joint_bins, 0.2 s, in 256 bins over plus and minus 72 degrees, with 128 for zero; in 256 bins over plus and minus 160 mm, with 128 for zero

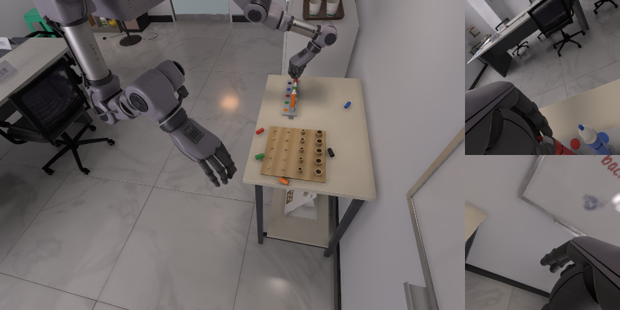R joints -11 4 136 2 -88 2, 380 -281 357, 0 -1 -100, 100 0 0, 96, tips 15 -12 123, 26 105 124, 5 106 125, -16 106 122, -40 102 103. L joints 25 25 42 35 -106 -163, 345 478 136, 0 -1 -100, 80 59 0, 5, tips 15 -36 124, 21 -57 125, 5 -54 125, -12 -43 55, -28 -40 51. Torso joints 668. Base. Camera 658 -564 849, -38 51 -77, 87 49 -10

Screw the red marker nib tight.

128 128 128 128 128 128 255 128 128 128 128 128 128 128 128 128 128 128 128 128 128 128 128 128 127 127 128 128 0 127 129 129 128 128 128 128 126 129 128 128 128 128 127 128 128 128 128 128
